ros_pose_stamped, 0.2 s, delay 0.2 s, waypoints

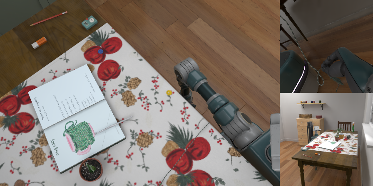R 145 -291 167, 4 87 -48, 100 -4 1, 0, tips 16 42 125, 23 49 125, 7 47 125, -10 42 56, -22 41 51. Camera 521 -145 1669, -19 -33 -92, -81 58 -4
pose: {position: {x: 0.1454, y: -0.2909, z: 0.1673}, orientation: {x: -0.621, y: -0.597, z: -0.369, w: 0.350}}
gripper: {position: 0.0000}
thumb: {thumb_x: 0.0161, thumb_y: 0.0425, thumb_z: 0.1246}
index: {index_x: 0.0235, index_y: 0.0491, index_z: 0.1253}
middle: {middle_x: 0.0071, middle_y: 0.0468, middle_z: 0.1246}
ring: {ring_x: -0.0099, ring_y: 0.0423, ring_z: 0.0560}
little: {little_x: -0.0220, little_y: 0.0414, little_z: 0.0510}

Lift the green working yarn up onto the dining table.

pose: {position: {x: 0.1367, y: -0.3052, z: 0.1842}, orientation: {x: -0.637, y: -0.597, z: -0.359, w: 0.331}}
thumb: {thumb_x: 0.0168, thumb_y: 0.0572, thumb_z: 0.1186}
index: {index_x: 0.0212, index_y: 0.0416, index_z: 0.1222}
middle: {middle_x: 0.0057, middle_y: 0.0409, middle_z: 0.1212}
ring: {ring_x: -0.0108, ring_y: 0.0436, ring_z: 0.0554}
little: {little_x: -0.0216, little_y: 0.0413, little_z: 0.0511}
